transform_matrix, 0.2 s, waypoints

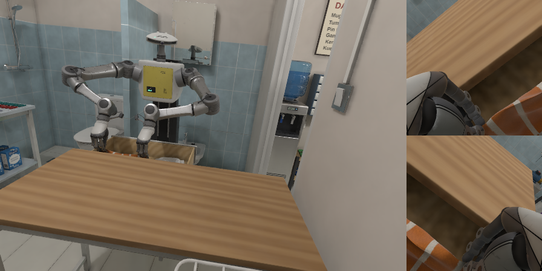R 643 -135 805, -10 0 -99, 99 1 -10, 0, tips 18 48 133, 26 61 136, 6 60 135, -11 54 131. L 642 90 805, -11 1 -99, -99 0 11, 0, tips 19 -49 131, 25 -62 135, 7 -59 134, -11 -58 131. Base. Camera 1664 482 1322, -94 -7 -34, -11 99 10
right matrix: -0.007 0.995 -0.104 0.643 1.000 0.007 -0.001 -0.135 -0.001 -0.104 -0.995 0.805; gripper: 0.000; thumb: 0.018 0.048 0.133; index: 0.026 0.061 0.136; middle: 0.006 0.060 0.135; ring: -0.011 0.054 0.131
left matrix: -0.003 -0.994 -0.106 0.642 -1.000 0.003 0.007 0.090 -0.007 0.106 -0.994 0.805; gripper: 0.000; thumb: 0.019 -0.049 0.131; index: 0.025 -0.062 0.135; middle: 0.007 -0.059 0.134; ring: -0.011 -0.058 0.131
base: 0.000 0.000 0.000

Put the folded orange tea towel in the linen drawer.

right matrix: -0.001 1.000 -0.023 0.615 1.000 0.001 0.001 -0.135 0.001 -0.023 -1.000 0.778; thumb: 0.019 0.065 0.125; index: 0.023 0.046 0.130; middle: 0.006 0.054 0.132
left matrix: 0.002 -1.000 -0.024 0.615 -1.000 -0.002 -0.001 0.090 0.001 0.024 -1.000 0.776; thumb: 0.020 -0.062 0.126; index: 0.023 -0.051 0.131; middle: 0.006 -0.056 0.132
